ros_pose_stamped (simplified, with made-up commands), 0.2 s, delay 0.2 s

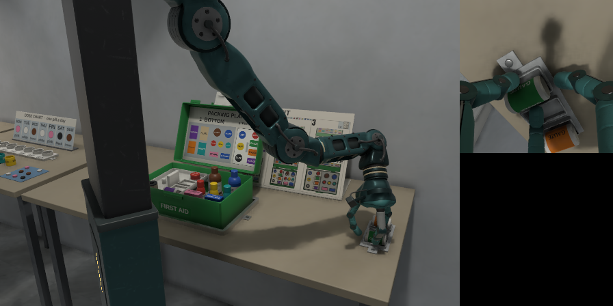R 513 -94 829, 0 0 -100, 43 90 0, 45, tips 0 -31 152, 27 16 153, -26 15 153. Base. Camera -227 -761 1391, 41 85 -33, 90 -44 -3
pose: {position: {x: 0.5133, y: -0.0939, z: 0.8290}, orientation: {x: -0.218, y: -0.976, z: -0.002, w: 0.001}}
gripper: {position: 0.0449}
thumb: {thumb_x: 0.0000, thumb_y: -0.0305, thumb_z: 0.1523}
index: {index_x: 0.0273, index_y: 0.0158, index_z: 0.1525}
middle: {middle_x: -0.0262, middle_y: 0.0151, middle_z: 0.1526}
base: {forward: 0.0000, left: 0.0000, turn_left: 0.000}

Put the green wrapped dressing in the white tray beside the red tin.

pose: {position: {x: 0.5135, y: -0.0938, z: 0.8290}, orientation: {x: -0.218, y: -0.976, z: -0.002, w: 0.001}}
gripper: {position: 0.0378}
thumb: {thumb_x: 0.0000, thumb_y: -0.0250, thumb_z: 0.1535}
index: {index_x: 0.0241, index_y: 0.0146, index_z: 0.1537}
middle: {middle_x: -0.0232, middle_y: 0.0141, middle_z: 0.1536}
